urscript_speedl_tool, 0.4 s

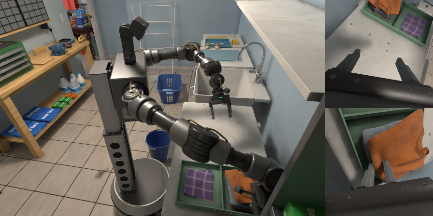R 338 791 417, 8 91 40, 15 -41 90, 22. L 309 694 861, 8 74 -67, -99 0 -11, 90. Base. Camera 1713, -3 58 81, 100 4 0

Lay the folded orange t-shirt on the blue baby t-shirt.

speedl(in_tool([0.000, -0.031, -0.023, 0.25, 0.02, 0.00]), a=5) # right
rq_move(196) # right
speedl(in_tool([0.000, 0.000, 0.000, 0.00, 0.00, 0.00]), a=5) # left
rq_move(47) # left
set_base([0.000, 0.000, 0.000])
